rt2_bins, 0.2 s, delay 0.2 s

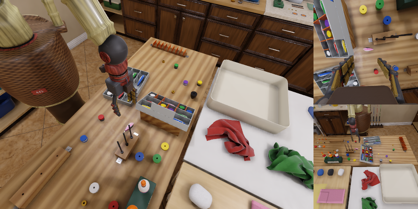R 486 354 170, -1 0 -100, 50 -86 0, 81. Base. Camera 880 291 707, -52 29 -81, 43 90 5

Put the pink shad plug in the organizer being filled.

0 132 126 103 128 128 123 99 128 128 128
